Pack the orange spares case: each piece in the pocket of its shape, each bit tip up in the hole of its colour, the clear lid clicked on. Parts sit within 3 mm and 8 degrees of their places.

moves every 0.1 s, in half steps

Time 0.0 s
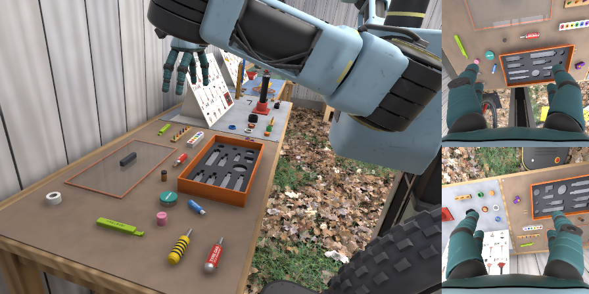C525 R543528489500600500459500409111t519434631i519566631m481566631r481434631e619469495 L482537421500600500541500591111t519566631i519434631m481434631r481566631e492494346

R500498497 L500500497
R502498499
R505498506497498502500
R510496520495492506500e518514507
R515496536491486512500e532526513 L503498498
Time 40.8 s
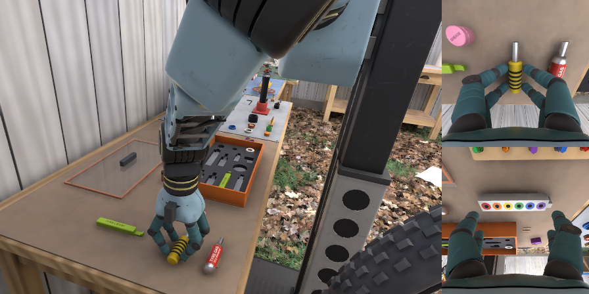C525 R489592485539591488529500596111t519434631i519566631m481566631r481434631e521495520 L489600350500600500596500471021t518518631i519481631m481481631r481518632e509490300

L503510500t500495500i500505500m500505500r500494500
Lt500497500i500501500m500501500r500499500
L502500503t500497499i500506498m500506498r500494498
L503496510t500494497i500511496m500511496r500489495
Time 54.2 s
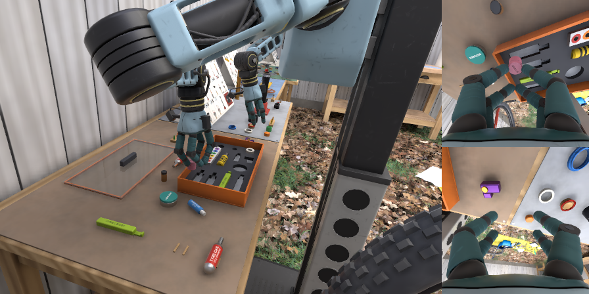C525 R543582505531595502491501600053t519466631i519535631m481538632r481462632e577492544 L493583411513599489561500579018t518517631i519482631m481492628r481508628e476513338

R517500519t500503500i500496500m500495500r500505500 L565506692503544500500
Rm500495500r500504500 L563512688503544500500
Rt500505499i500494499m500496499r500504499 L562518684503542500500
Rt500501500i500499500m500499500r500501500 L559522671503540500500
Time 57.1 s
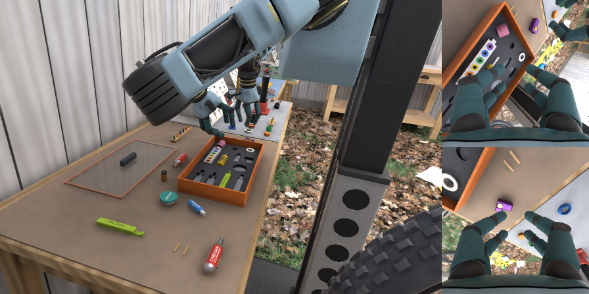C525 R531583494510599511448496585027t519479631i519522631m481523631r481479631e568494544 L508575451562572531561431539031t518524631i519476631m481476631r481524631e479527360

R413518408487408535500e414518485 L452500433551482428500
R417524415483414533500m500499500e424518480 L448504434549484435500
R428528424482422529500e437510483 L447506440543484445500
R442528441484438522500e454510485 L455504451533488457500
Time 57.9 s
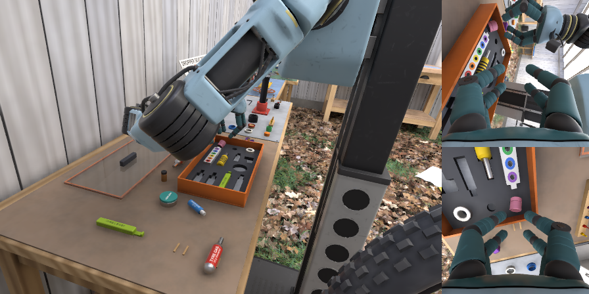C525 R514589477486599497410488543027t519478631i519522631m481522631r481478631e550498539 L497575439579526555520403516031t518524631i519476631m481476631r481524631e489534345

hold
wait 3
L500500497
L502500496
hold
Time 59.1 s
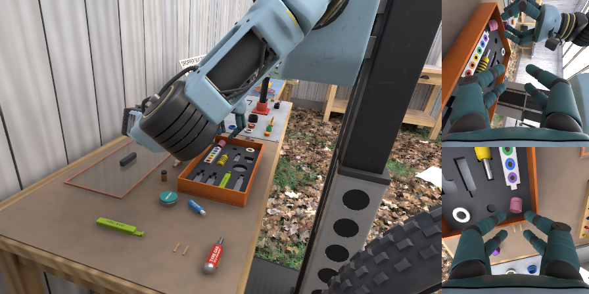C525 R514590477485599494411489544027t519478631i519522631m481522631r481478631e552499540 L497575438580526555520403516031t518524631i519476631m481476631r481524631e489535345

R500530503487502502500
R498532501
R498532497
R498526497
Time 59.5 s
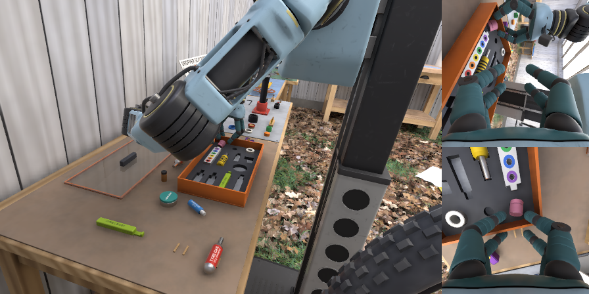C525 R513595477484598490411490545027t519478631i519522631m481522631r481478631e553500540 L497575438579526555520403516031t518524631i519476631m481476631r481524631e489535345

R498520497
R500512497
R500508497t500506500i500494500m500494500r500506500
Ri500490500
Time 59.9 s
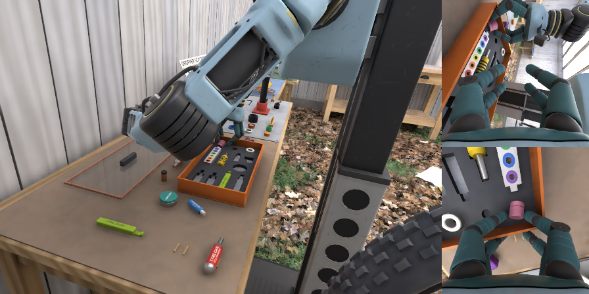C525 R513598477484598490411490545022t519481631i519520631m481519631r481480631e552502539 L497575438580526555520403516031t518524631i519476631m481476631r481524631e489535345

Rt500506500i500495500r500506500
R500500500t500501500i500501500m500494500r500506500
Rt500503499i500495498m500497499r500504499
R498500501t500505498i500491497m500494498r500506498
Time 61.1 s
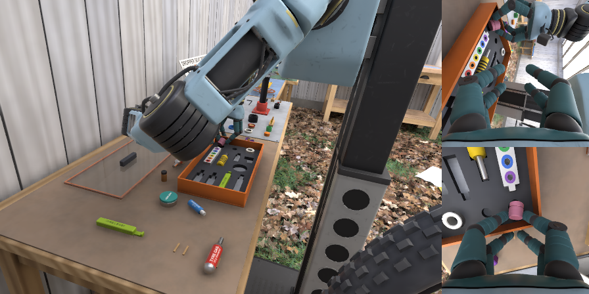C525 R513595477484598490411490545018t519483632i519518632m481510630r481490630e553501540 L497575438580526555520403516031t518524631i519476631m481476631r481524631e489535345

R507472500
R503476500t500505498
R503480500
Ri500492497
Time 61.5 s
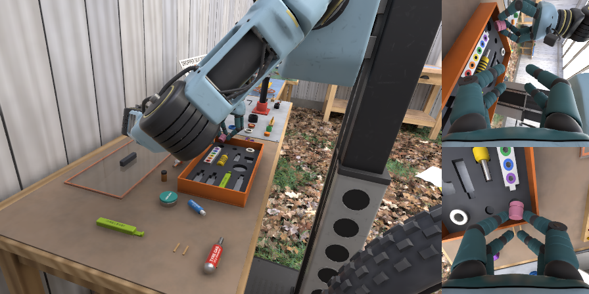C525 R513592478484598490411490545018t519484631i519518632m481510630r481490630e554499541 L497575438580526555520403516031t518524631i519476631m481476631r481524631e489535345

hold
Ri500491497m500499499r500501499
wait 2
Rt500506499
hold
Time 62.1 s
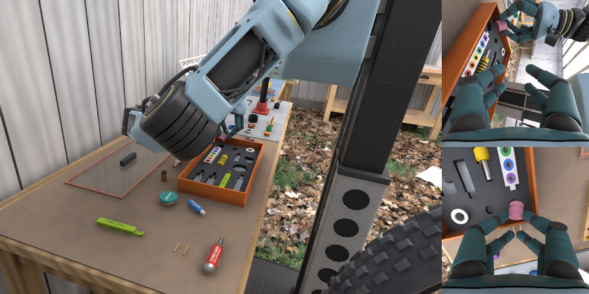C525 R513591478484598490411490545018t519484631i519518631m481509629r481491629e555499541 L497575438580526555520403516031t518524631i519476631m481476631r481524631e489535345

R500498497
hold
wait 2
R503494498498500501500 L502500499502496499500
R502486493495500504500 L503500498503492498500
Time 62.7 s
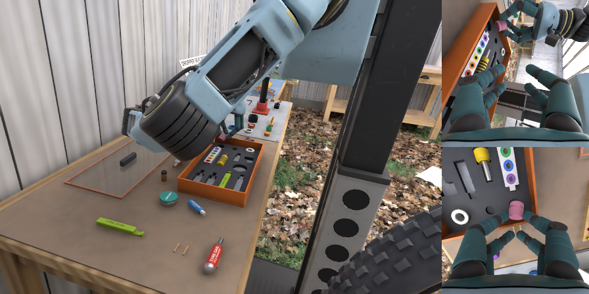C525 R513591477484598490411490545018t519484632i519518631m481509629r481491629e555499541 L497575438579526555520403516031t518524631i519476631m481476631r481524631e489535345

R498474481486498508500 L508502497504486495500
R491464469476496515500 L511502494505480494500
R485458451464494522500 L514504495507476490500
R480456437455492529500 L515504494509472488500
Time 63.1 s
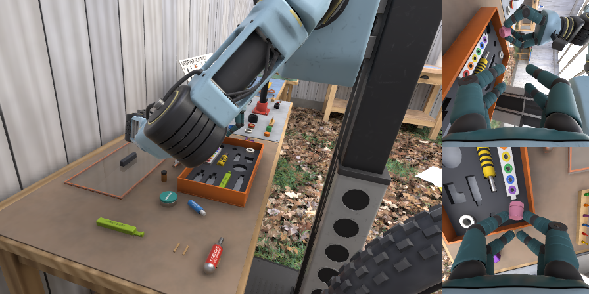C525 R512586473478596480411489544018t519484632i519518631m481509629r481491629e559497542 L498575438575522562516402515031t518524631i519476631m481476631r481524631e493535341

R478460429447490533500 L515504494509472488500
R480466425444488535500 L514504495509474488500
R485478431444488535500 L512502496507478490500
R488488438448490534500e532532496 L508502497507484492500
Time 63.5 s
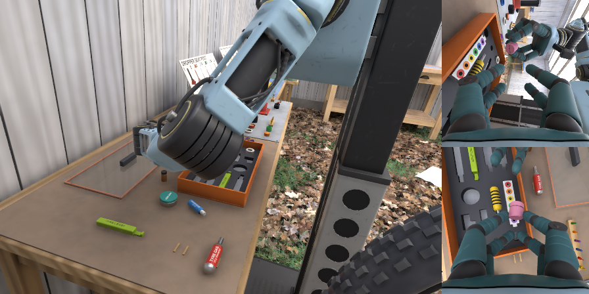C525 R508581462465581454411486543018t519484632i519518631m481509629r481491629e565499543 L500576437567514573508401513031t518524631i519476631m481476631r481524631e498537336

R494496452456492528500e529534495 L506500498504490495500
R497500467469494521500e521530494 L503500498
R500500480480496513500e515520496
Re506510498
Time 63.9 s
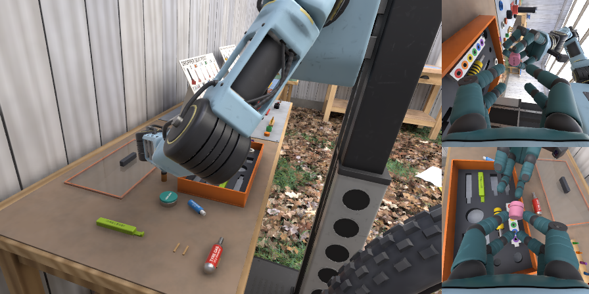C525 R507580455458566438411484542018t519484632i519518631m481509629r481491629e568503542 L501576437564512576505401511031t518524631i519476631m481476631r481524631e500537335

hold
R502500499
hold
hold
R502500499 L506500505
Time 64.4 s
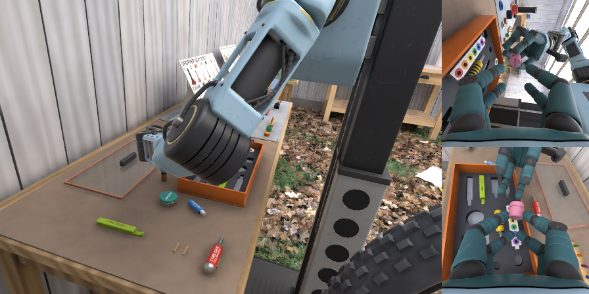C525 R507580455458564436411483543018t519484632i519518631m481509629r481491629e569504542 L501576437564512576505401511031t518524631i519476631m481476631r481524631e500537335

L513500510
L519502518502500499500
L524504525
L525504526
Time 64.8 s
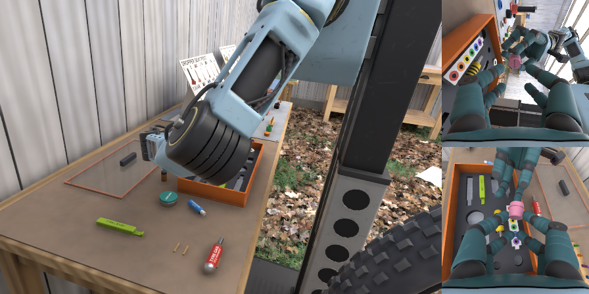C525 R507580455458564436411483543018t519484632i519518631m481509629r481491629e569504542 L503576440564511576504401511031t518524631i519476631m481476631r481524631e500538336

L524504525
L520502520
hold
L508500507
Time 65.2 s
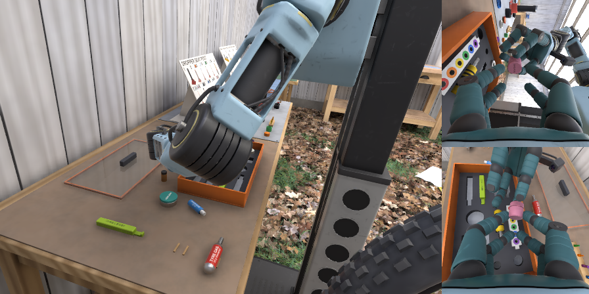C525 R507580455458564436411483543018t519484632i519518631m481509629r481491629e569504542 L506577443564511576504401511031t518524631i519476631m481476631r481524631e501540338

Lt500494500i500505500m500507500r500493500
Lt500488500i500511500m500512500r500488500
Li500511500
Lt500497499i500506499m500506498r500494498
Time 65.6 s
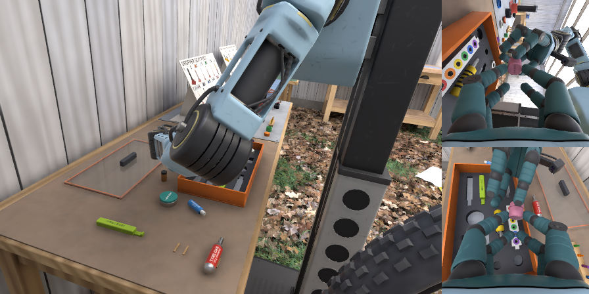C525 R507580455458564436411483543018t519484632i519518631m481509629r481491629e569504542 L506577444564511576504401511019t518517631i519481631m481483631r481517631e501540338

Lt500498498i500507497m500504497r500496497
Lm500502498r500498498
Lt500494499i500509498m500505499r500495499
Lt500494499i500508498
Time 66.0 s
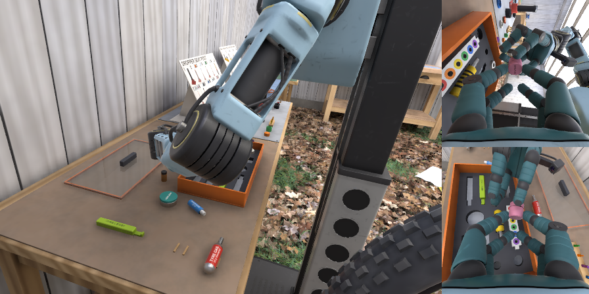C525 R507580455457564436411483543018t519484632i519518631m481509629r481491629e569504542 L506577444564511576504401511019t518517631i519482631m481489629r481511629e501540338

hold
hold
hold
Rt500503499i500496499
Rt500501500i500501500
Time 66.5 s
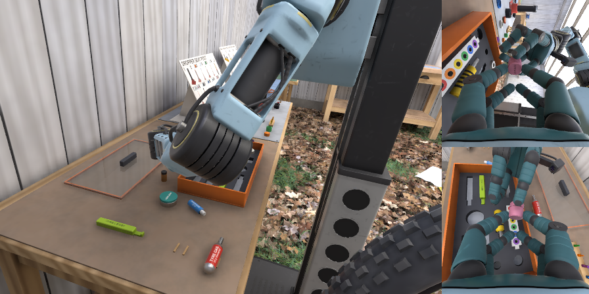C525 R507580455458564436411483543018t519484632i519518631m481509629r481491629e569504542 L506577444564511576504401511018t518516631i519482631m481492629r481508629e501540338

Rt500498500i500502500m500502500r500498500
R503498500t500495500i500504500m500505500r500495500
R505494506t500489499i500509499m500512501r500487501e511496502
R509486516502502499500m500513502r500487502e515484504
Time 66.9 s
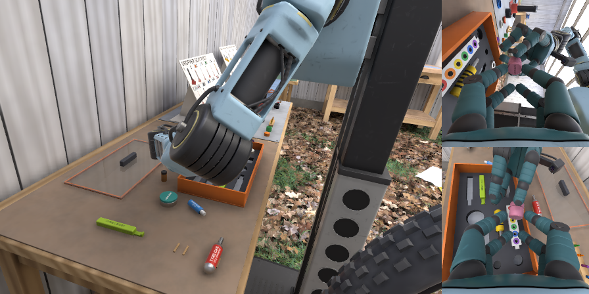C525 R507580455457564436411483543028t519479632i519523632m481514629r481486629e569503542 L506577444564511576504401511018t518516631i519482631m481492629r481508629e501540338

R514482535506508491500t500495500i500504500m500511502r500489502e529470508
R517478555511518482500t500497500i500502500m500510501r500491501e540458510 L503500500500500503500
R520484575517530467500t500495500i500505500m500510501r500490501 L506498505495502506500
R523490593525542453500 L512498513488506514500
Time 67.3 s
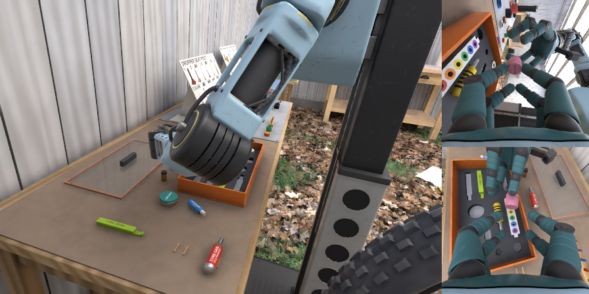C525 R509577463458570442413488548040t519472631i519528631m481527631r481474631e575498543 L506577444564512576505401511018t518516631i519482631m481492629r481508629e501540338

R535500609531556439500i500504500r500494500 L521496527476512528500
R549508621537564429500m500503500 L529494538461518542500
R568514626541572421500 L532494549450524556500
R585518629544576416500 L531494554441530568500
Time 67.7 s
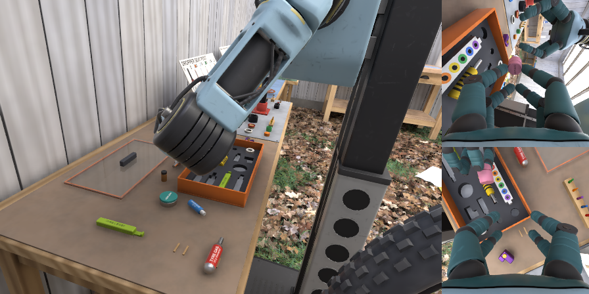C525 R516579480472590467431505572047t519468631i519532631m481532631r481468631e582493543 L510577449566535566524406526018t518516631i519482631m481492629r481508629e493536341

R600520618544576416500 L525502556432532576500
R608522606545572418500 L518512557427534583500
R608520589542566426500 L507522555425534587500
R600516572538558434500 L497530552427534586500
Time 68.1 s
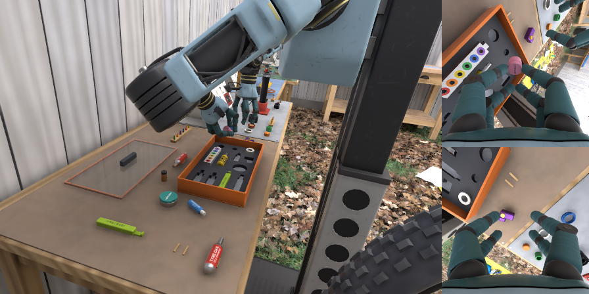C525 R531582498505600492466509594047t519468631i519532631m481532631r481468631e583493543 L514580457553578534562437547018t518516631i519482631m481492629r481508629e479528362

R583512553530546447500 L492536549433532581500
R562508536523534460500 L489538546440528573500
R539504518513520475500 L492538539450524560500
L495534534462518546500
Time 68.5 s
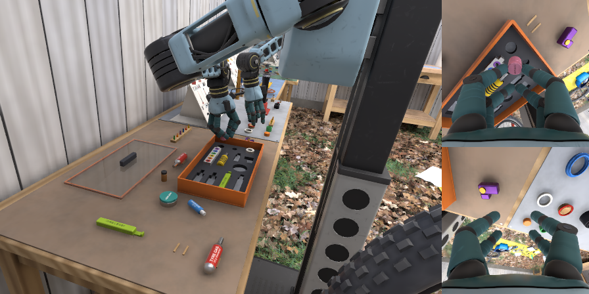C525 R543584506528596502488502599047t519468631i519532631m481532631r481468631e581494544 L511586464520598498586483548018t518516631i519482631m481492629r481508629e480520392

L499528526475512529500
L502520516
R500498497502500499500
hold
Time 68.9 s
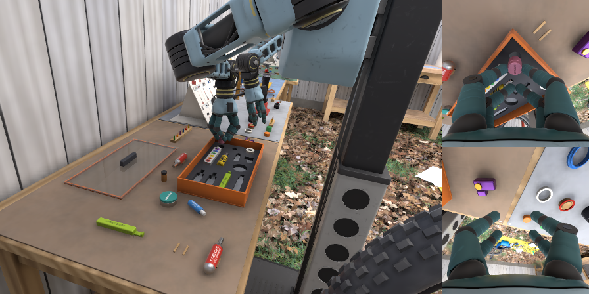C525 R544584506530595503490501599047t519468631i519532631m481532631r481468631e580494544 L511590467507599486590500544018t518516631i519482631m481492629r481508629e486518403

L502502499501500502500
hold
hold
hold
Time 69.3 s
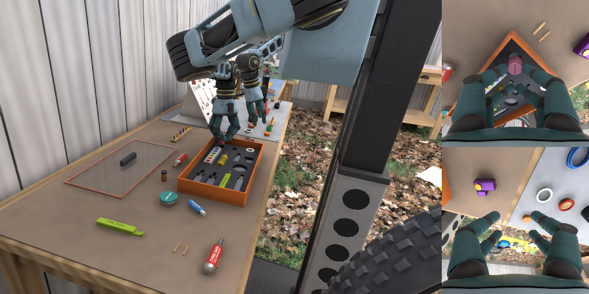C525 R544584506531595503490500599047t519468631i519532631m481532631r481468631e580494544 L511590467507599486590500544018t518516631i519482631m481492629r481508629e487518403

L502504496502500503500
L504510495506500505500
L505518494508500507500e503514490
L505524494508502507500
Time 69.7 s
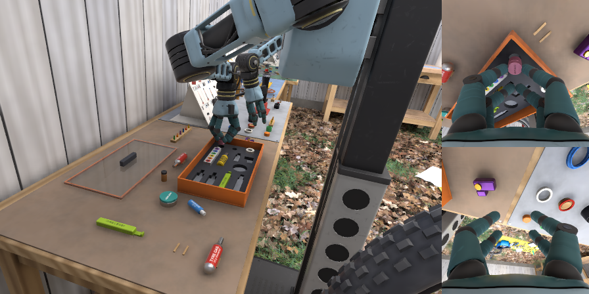C525 R544584506531595503490500599047t519468631i519532631m481532631r481468631e580494544 L511592467505599488590501544018t518516631i519482631m481492629r481508629e486519402

L504524495
L502522496502500503500
L500514497i500509497
hold
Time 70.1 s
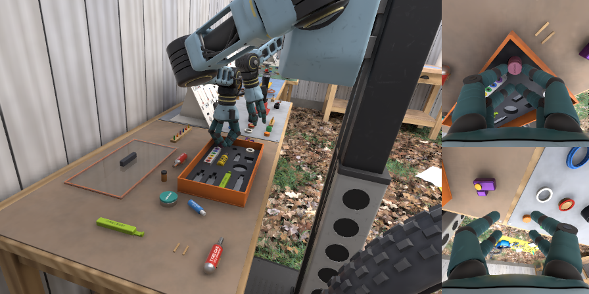C525 R544584506531595503490500599047t519468631i519532631m481532631r481468631e580494544 L511595467503599490590502544018t518516631i519482631m481492629r481508629e487521401

hold
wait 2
Lt500498499i500505499
Lt500499500i500499500
Lt500502500i500498500m500498500r500502500
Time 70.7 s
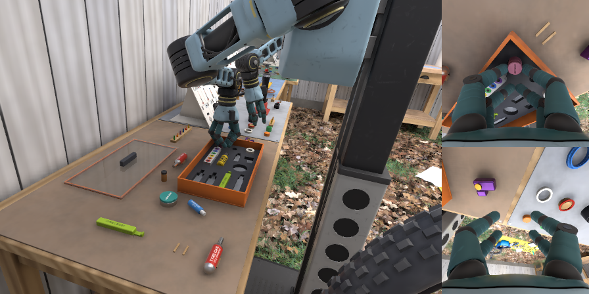C525 R544584506531595503490500599047t519468631i519532631m481532631r481468631e580494544 L511596467502599490590502544019t518517631i519482631m481492629r481508629e487521401

Lt500504500i500496500m500495500r500505500
Lt500506500i500495500m500491501r500509501
L499496496t500503500i500497500m500490502r500510502
L500484493i500501500
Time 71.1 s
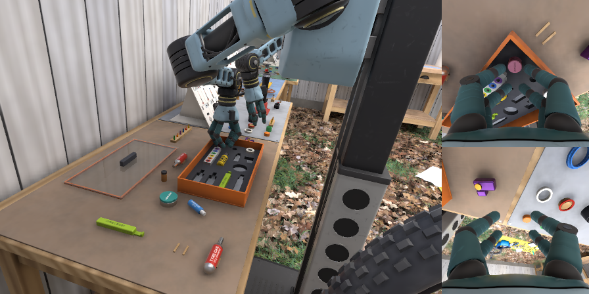C525 R544584506531595503490500599047t519468631i519532631m481532631r481468631e580494544 L511596467502599490590502544028t518521631i519477632m481485630r481515630e487521401

L499468488m500495501r500505501
L495452471502498499500m500497501r500503501
L490442447503494500500m500498500r500502500
L485452418504490499500
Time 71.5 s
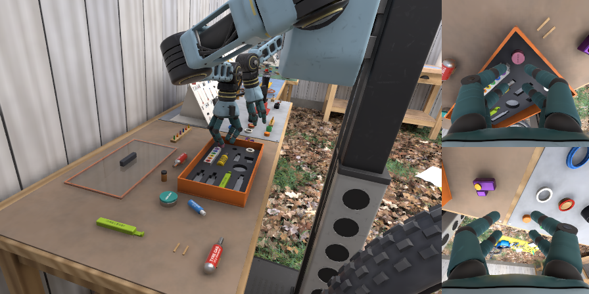C525 R544584506531595503490500599047t519468631i519532631m481532631r481468631e580494544 L511590464503600491589502545026t518521631i519479631m481480631r481520631e483519398

L479468393504488499500t500498499i500503499m500502499r500498499
L475484368505486496500t500498500i500502500m500501500r500499500
L471494349505484496500
L469498333505482496500
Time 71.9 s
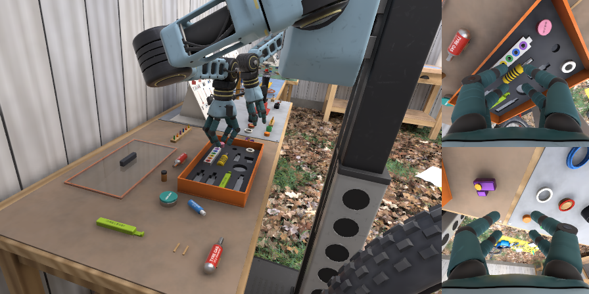C525 R544584506531595503490500599047t519468631i519532631m481532631r481468631e580494544 L507586446504600495586499551023t518520631i519481631m481481631r481519631e474517380

L467500321506480498500
L468500319508480497500
L468500316508480497500
L470500322508480497500
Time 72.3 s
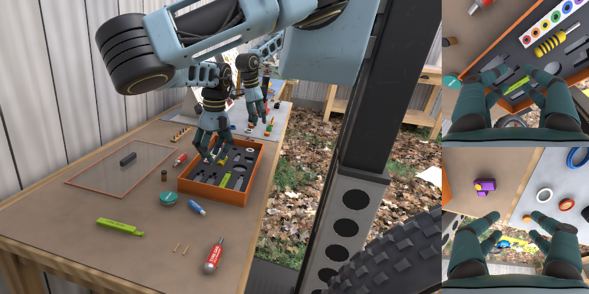C525 R544584506531595503490500599047t519468631i519532631m481532631r481468631e580494544 L501586420505600500580496559022t518519631i519481631m481481631r481519631e472513350

L471500329506482498500
L474506347506482498500
L476514363504484499500
L481530389504488499500
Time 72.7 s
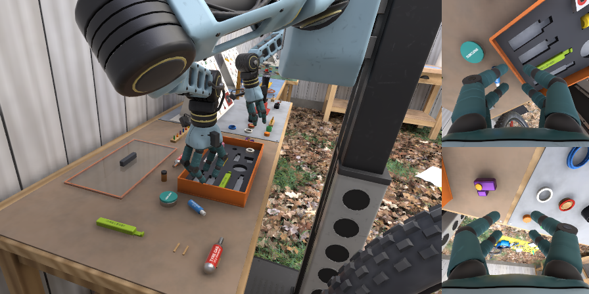C525 R544584506531595503490500599047t519468631i519532631m481532631r481468631e580494544 L497587395506600505574492566022t518519631i519481631m481481631r481519631e483505322

L486542412502490499500
L491546442
L496542465500496500500
L498528484
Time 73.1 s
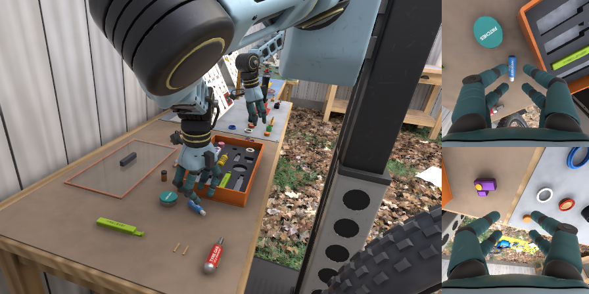C525 R544584506531595503490500599047t519468631i519532631m481532631r481468631e580494544 L495593384507600506571491569022t518519631i519481631m481481631r481519631e490502314

hold
hold
hold
hold
R499504486 L500506500
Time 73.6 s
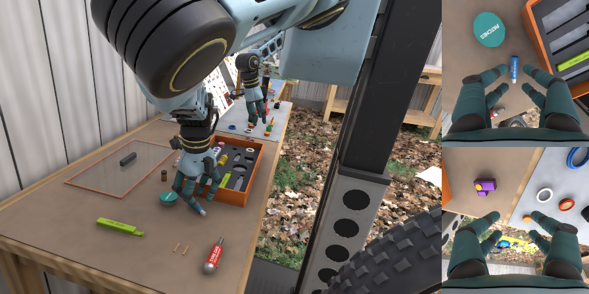C525 R543584506531595503490500599047t519468631i519532631m481532631r481468631e580494544 L495595384506600506571491570022t518519631i519481631m481481631r481519631e490502314

R494512469e464508502 L497514502500502500500
R489528446 L495524504500504500500
R482540431 L494532505500506500500t500495500i500506500m500505500r500495500
R482544431 L495532504
